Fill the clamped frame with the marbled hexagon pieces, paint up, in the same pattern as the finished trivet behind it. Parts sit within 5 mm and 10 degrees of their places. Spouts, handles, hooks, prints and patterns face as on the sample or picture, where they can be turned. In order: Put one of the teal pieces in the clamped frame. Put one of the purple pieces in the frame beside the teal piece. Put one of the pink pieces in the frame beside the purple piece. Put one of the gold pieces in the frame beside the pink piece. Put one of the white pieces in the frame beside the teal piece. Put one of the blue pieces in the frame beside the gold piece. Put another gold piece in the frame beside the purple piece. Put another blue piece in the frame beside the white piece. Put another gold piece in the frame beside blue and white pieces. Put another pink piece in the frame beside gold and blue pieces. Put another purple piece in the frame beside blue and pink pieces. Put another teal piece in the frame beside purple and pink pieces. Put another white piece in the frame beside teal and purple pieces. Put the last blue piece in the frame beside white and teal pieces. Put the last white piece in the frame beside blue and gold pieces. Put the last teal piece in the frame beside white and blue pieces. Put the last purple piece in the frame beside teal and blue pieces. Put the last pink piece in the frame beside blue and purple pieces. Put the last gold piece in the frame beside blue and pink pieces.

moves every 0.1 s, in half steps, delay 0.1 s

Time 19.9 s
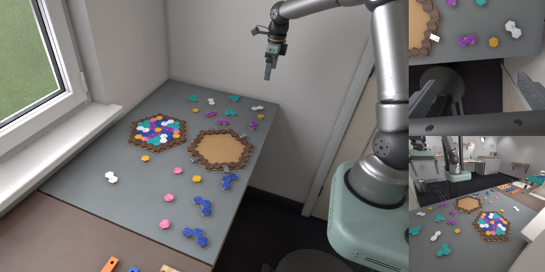C539 R572624516500600500539500592110e615534443

hold
B505500500
B517500500
B530500500
B535500500
B527500500
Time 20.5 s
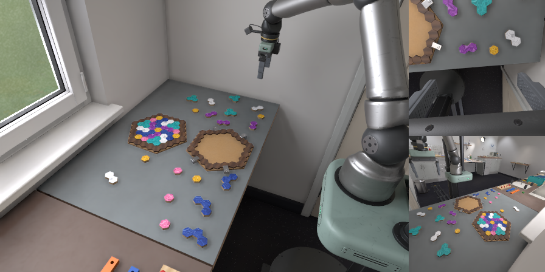C539 R564624519500600500539500592110e609534445

hold
hold
hold
hold
hold
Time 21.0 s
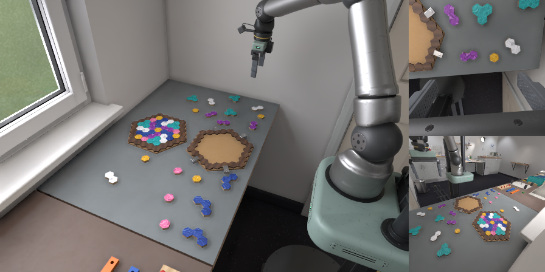C539 R559624521500600500539500592110e603534448

R496502499
R474510493
R448518483501502501500
R425524475502504504500
R414530470502504504500
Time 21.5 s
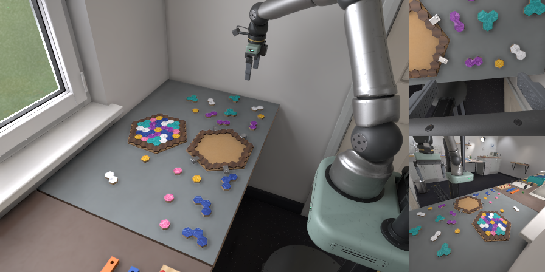C539 R554626519500600500540500592110e600535448

R406534469502504504500
R405532468502504504500
R406532469502504504500
R408532470502504504500
R405534471503504506500
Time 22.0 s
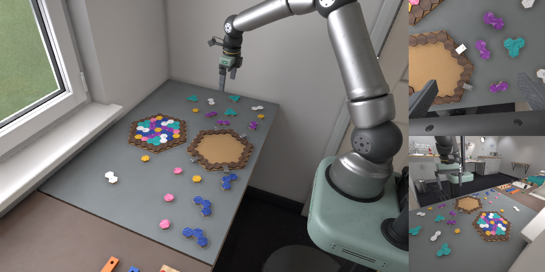C539 R526636510496600502544500590110e588539450

R406532469503504506500
R406532469502504504500
R408532470502504504500
R408534470502504504500
R408532470503504506500
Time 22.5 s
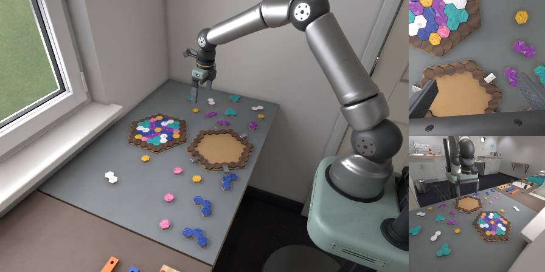C539 R500645501492600504547500588110e573548450

R406532469503504506500
R406532469502504504500
R406532469503504503500
R409532472504504504500
R429526477
